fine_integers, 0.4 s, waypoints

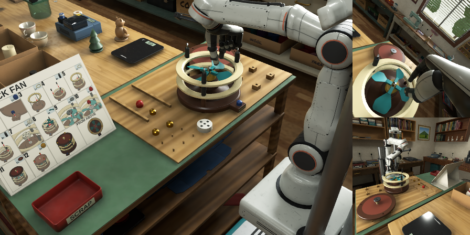R 522 -106 194, 2 -7 -100, 20 -98 8, 9, tips 21 45 176, 23 88 178, 8 62 106, -14 57 94, -30 56 85. Base. Camera -240 860 883, 56 -54 -62, -71 -70 -3
52214,-10649,19387,30506,3134,157,882,2145,4463,17635,2292,8793,17788,775,6156,10607,-1389,5707,9392,-3033,5556,8504,0,0,0

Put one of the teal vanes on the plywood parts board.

52337,-10651,18943,30510,3075,147,948,2153,4432,17642,2410,8898,17782,647,6172,10538,-1442,5696,9377,-2994,5515,8480,6,2,2
